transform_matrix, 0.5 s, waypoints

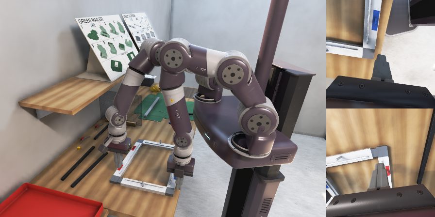R 478 -21 74, 0 0 -100, 91 -42 0, 0. L 251 105 52, -1 0 -100, -91 41 1, 0. Base. Camera 448 704 681, -18 -88 -44, -98 18 4
right matrix: 0.417 0.909 -0.002 0.478 0.909 -0.417 0.004 -0.021 0.002 -0.003 -1.000 0.074; gripper: 0.000
left matrix: -0.406 -0.914 -0.009 0.251 -0.914 0.406 0.001 0.105 0.003 0.009 -1.000 0.052; gripper: 0.000
base: 0.000 0.000 0.000

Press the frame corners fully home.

right matrix: 0.410 0.912 0.002 0.532 0.912 -0.410 0.007 -0.018 0.007 -0.001 -1.000 0.043
left matrix: -0.405 -0.914 -0.009 0.251 -0.914 0.405 0.000 0.107 0.003 0.008 -1.000 0.044
